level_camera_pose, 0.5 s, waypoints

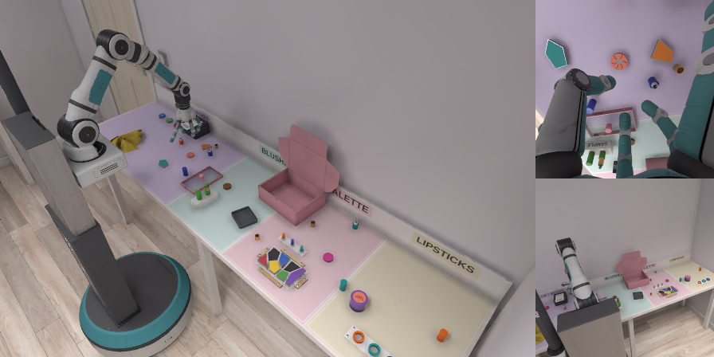R -438 1055 1635, 0 100 0, 94 0 -34, 50, tips 0 -33 147, 112 -37 129, 19 27 147, -19 27 147, -111 -36 131. Base. Camera 1213, -2 65 76, 100 2 0
R390764659500600500594500466050t500500500i500500500m500500500r500500500l500500500 B500500500

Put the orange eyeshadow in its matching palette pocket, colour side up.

R397766669499600500553500415050l498499498
